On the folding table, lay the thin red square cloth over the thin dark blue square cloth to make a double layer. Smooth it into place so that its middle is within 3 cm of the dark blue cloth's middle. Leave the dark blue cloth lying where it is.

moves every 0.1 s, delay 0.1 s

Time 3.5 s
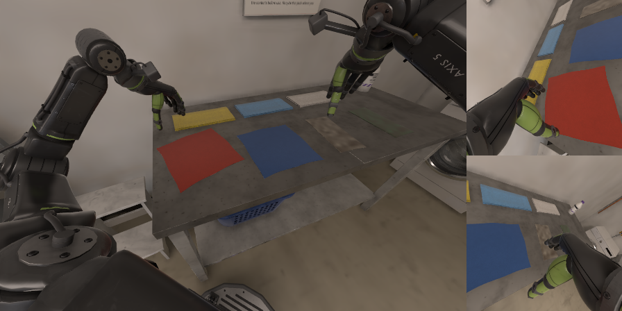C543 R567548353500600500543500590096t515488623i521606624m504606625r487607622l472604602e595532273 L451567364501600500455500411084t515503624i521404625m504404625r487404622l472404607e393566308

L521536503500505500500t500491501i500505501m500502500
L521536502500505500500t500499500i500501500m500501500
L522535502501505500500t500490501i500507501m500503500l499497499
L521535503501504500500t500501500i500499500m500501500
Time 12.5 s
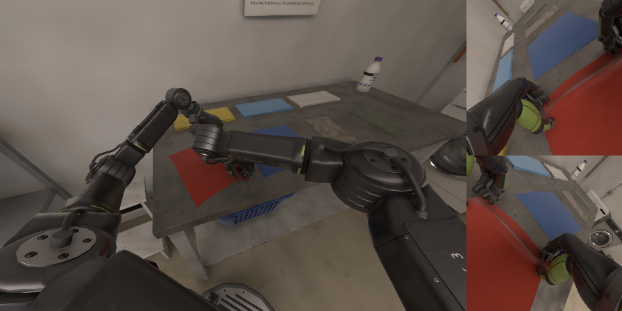C543 R504604341500600500575500566019t514529625i522563626m504562626r488554622l472553609e553549290 L480603385500600500409500458031t515484624i522436626m504438625r488446622l472410609e417585322

Rt501507500i499493500m500494500r500494500 Li499506500m500505500r500506500
Rt501507500i499493500m500495500 Lm500505500
Rt500507499i500492499m500494499 Li500505500m500505500
Rt500509499i500491498m500494499 Li500507499m500505500
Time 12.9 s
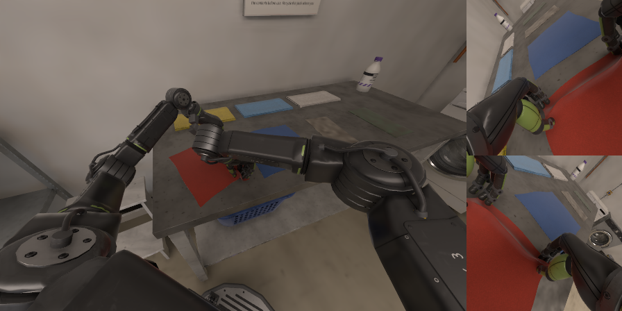C543 R504604342500600500575500566007t515534625i521557627m504555626r488548622l472549609e553549290 L480603385500600500409500458026t515484624i521441626m504444625r488453622l472410609e418585322

Rt500508499i500496499m500495500 Li500507499m500505500
Rt500504499m500496500 Li500506500m500505500
Rt500505499i499496499 Li500505500m500505500
Rt502520493i499488496m500496498 Li500506499
